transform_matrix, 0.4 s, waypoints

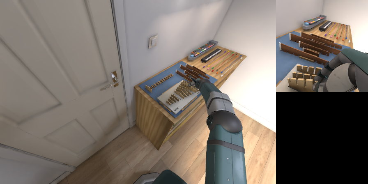R 745 470 912, 3 51 -86, 100 -3 2, 0, tips 15 38 124, 21 53 126, 4 54 125. Base. Head 52 49. Camera -11 234 1562, 41 52 -75, 78 -62 0
matrix: 0.011 0.999 0.035 0.745 0.857 -0.027 0.514 0.470 0.515 0.024 -0.857 0.912; gripper: 0.000; thumb: 0.015 0.038 0.124; index: 0.021 0.053 0.126; middle: 0.004 0.054 0.125
base: 0.000 0.000 0.000
head: 0.900 0.849

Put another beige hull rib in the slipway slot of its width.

matrix: 0.012 0.999 0.034 0.741 0.858 -0.028 0.512 0.465 0.513 0.024 -0.858 0.909; thumb: 0.016 0.044 0.122; index: 0.020 0.047 0.124; middle: 0.004 0.051 0.124
